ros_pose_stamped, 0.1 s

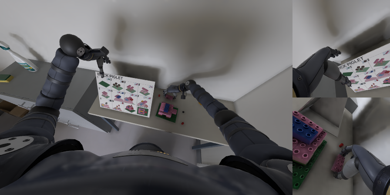R 587 -156 783, -1 0 -100, 33 94 0, 65, tips 15 7 124, 23 86 125, 7 88 126, -10 40 66, -22 40 60. L 536 282 1110, 0 0 -100, -100 0 0, 96, tips 15 12 123, 21 -106 124, 4 -106 125, -13 -107 122, -28 -104 102. Base. Camera 118 6 1507, 52 5 -85, 9 -100 0
right_pose: {position: {x: 0.5867, y: -0.1555, z: 0.7834}, orientation: {x: -0.167, y: -0.986, z: 0.000, w: 0.003}}
right_gripper: {position: 0.0652}
right_thumb: {thumb_x: 0.0153, thumb_y: 0.0066, thumb_z: 0.1245}
right_index: {index_x: 0.0232, index_y: 0.0857, index_z: 0.1252}
right_middle: {middle_x: 0.0066, middle_y: 0.0880, middle_z: 0.1255}
right_ring: {ring_x: -0.0104, ring_y: 0.0399, ring_z: 0.0659}
right_little: {little_x: -0.0216, little_y: 0.0396, little_z: 0.0595}
left_pose: {position: {x: 0.5356, y: 0.2822, z: 1.1103}, orientation: {x: 0.707, y: -0.707, z: 0.000, w: 0.000}}
left_gripper: {position: 0.0960}
left_thumb: {thumb_x: 0.0151, thumb_y: 0.0120, thumb_z: 0.1231}
left_index: {index_x: 0.0211, index_y: -0.1057, index_z: 0.1242}
left_middle: {middle_x: 0.0040, middle_y: -0.1062, middle_z: 0.1253}
left_ring: {ring_x: -0.0125, ring_y: -0.1069, ring_z: 0.1215}
left_little: {little_x: -0.0281, little_y: -0.1044, little_z: 0.1022}
base: {forward: 0.0000, left: 0.0000, turn_left: 0.000}

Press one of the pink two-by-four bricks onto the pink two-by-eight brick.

right_pose: {position: {x: 0.5869, y: -0.1562, z: 0.7829}, orientation: {x: -0.167, y: -0.986, z: 0.001, w: 0.002}}
right_gripper: {position: 0.0576}
right_thumb: {thumb_x: 0.0152, thumb_y: 0.0105, thumb_z: 0.1245}
right_index: {index_x: 0.0232, index_y: 0.0808, index_z: 0.1252}
right_middle: {middle_x: 0.0066, middle_y: 0.0830, middle_z: 0.1255}
right_ring: {ring_x: -0.0106, ring_y: 0.0400, ring_z: 0.0661}
right_little: {little_x: -0.0216, little_y: 0.0397, little_z: 0.0593}
left_pose: {position: {x: 0.5354, y: 0.2820, z: 1.1104}, orientation: {x: 0.707, y: -0.707, z: 0.000, w: 0.000}}
